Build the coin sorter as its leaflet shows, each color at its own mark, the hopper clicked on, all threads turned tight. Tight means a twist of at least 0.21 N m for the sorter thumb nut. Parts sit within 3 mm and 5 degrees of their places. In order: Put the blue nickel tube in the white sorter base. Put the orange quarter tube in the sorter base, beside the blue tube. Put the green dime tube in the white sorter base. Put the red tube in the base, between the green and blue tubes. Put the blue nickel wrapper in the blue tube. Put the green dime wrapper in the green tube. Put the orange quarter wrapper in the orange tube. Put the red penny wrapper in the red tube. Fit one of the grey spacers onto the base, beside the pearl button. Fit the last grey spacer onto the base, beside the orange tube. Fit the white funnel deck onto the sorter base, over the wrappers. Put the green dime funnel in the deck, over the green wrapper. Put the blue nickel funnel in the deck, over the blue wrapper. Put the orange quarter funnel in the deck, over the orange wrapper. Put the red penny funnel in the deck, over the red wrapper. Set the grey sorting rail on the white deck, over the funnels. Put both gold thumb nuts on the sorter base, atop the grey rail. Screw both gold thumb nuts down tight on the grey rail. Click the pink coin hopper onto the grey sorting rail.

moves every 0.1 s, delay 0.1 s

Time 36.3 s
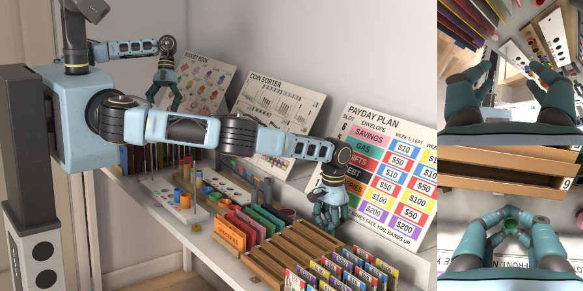C519 R579679595500600500437500578000t519497629i519503631m481504630r481498630e513602561 L455632728494591458599500486059t519538631i519462631m481462631r481538631e382588737

R498497500
R493488504
R486478508500499500500e500482489
R474466517500498500500e499475481
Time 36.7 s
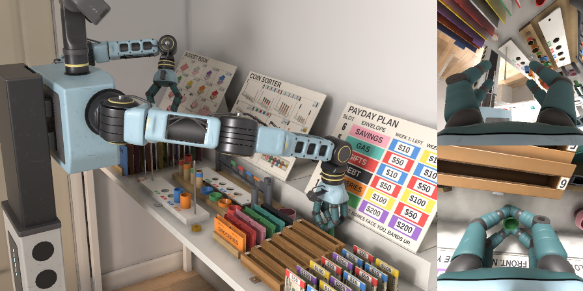C519 R578676596500600500437500577000t519497629i519503631m481505630r481498630e513601560 L455632728494591458599500486059t519538631i519462631m481462631r481538631e382588737

R463460524
R453459531501497501500
R448462535501497501500
R444468538501496502500
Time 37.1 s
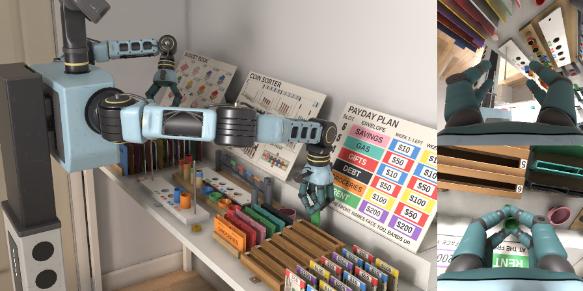C519 R566665605501600500435500576000t519497629i519503631m481505630r481498630e512592552 L455632728494590458599500486059t519538631i519462631m481462631r481538631e382587737

R442475540
R440483542501496502500
R439489542501496502500
R438494543501496501500
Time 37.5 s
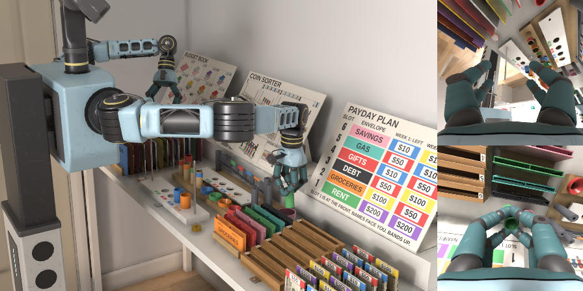C519 R549658617500600501432499573000t519497629i519503631m481505631r481498630e511589550 L455632728494590458599500486059t519538631i519462631m481462631r481538631e383587737

R437498543501496501500e504495518
R437500543501496501500e505496524
R437502543501496502500e505496527
R438503543501496502500e505497532
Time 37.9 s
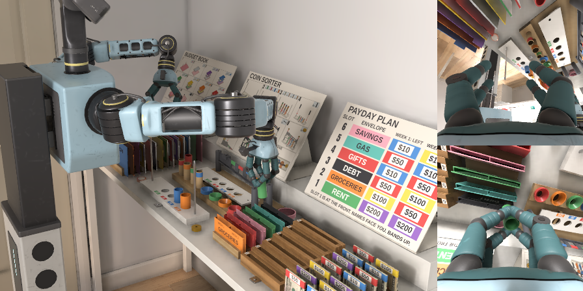C519 R530658630500600501429499570000t519498629i519504631m481505631r481498630e512588556 L455632728494591458599500486059t519538631i519462631m481462631r481538631e383587737

R437504543501496502500
R437505542501496501500
R437505542501496501500
R438505542501496501500
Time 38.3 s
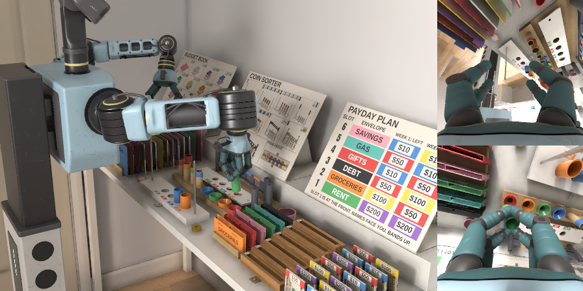C519 R511660643499600501426498567000t519498629i519504631m481505631r481499629e514587567 L455632728494591458599500486059t519538631i519462631m481462631r481538631e383587737

R438505542501496501500
R439505543502496501500
R439505543502496501500
R439506542502496501500
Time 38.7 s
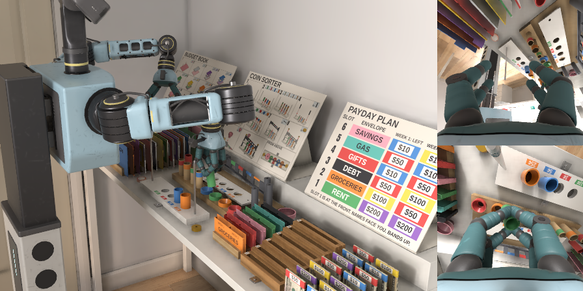C519 R492661656498600502423497564000t519498628i519504631m481506631r481499629e512588583 L455632728494591458599500486059t519538631i519462631m481462631r481538631e383587737

R438507542502496501500e483504555
R438510541502496501500
R439513541501496501500
R441517540501496501500
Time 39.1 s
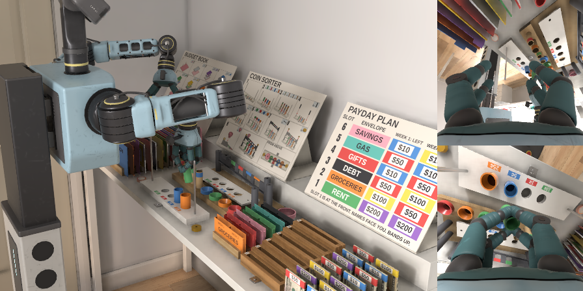C519 R474664669497600503421496561000t519498628i519504631m481506631r481499629e506590600 L454632728494591458599500486059t519538631i519462631m481462631r481538631e383588737

R444520538
R459524527502498501500
R475526516
R490520506
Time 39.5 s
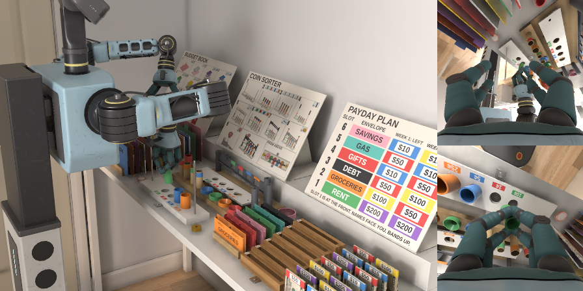C519 R459671679496600503419496559000t519499628i519504631m481506631r481499629e498595613 L454632729494591458599500486059t519538631i519462631m481462631r481538631e383588737

hold
R500505499
hold
L499499499
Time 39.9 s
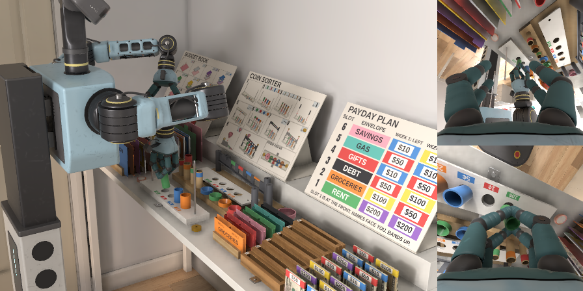C519 R459674679496600504419495558000t519499628i519504631m481506631r481499629e497597613 L455632728494591458599500486059t519538631i519462631m481462631r481538631e383588737

hold
hold
hold
hold
